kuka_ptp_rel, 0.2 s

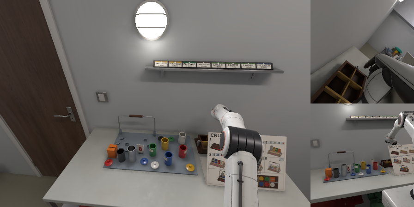R joints 14 51 62 -63 72 71, 761 -312 92, -1 -4 -100, 8 -100 4, 100, tips 22 -16 175, 22 149 176, 8 62 105, -14 57 94, -30 55 84. Torso joints 572. Base. Camera 33 163 785, 87 7 -49, 8 -100 0

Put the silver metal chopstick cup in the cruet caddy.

PTP_REL {A1 -1.01, A2 -1.91, A3 3.01, A4 0.00, A5 -1.22, A6 1.75}
GRIP(84.7)
SET_thumb({thumb_x -1.1, thumb_y 13.2, thumb_z 2.0})
SET_index({index_x -0.9, index_y -12.9, index_z 2.0})
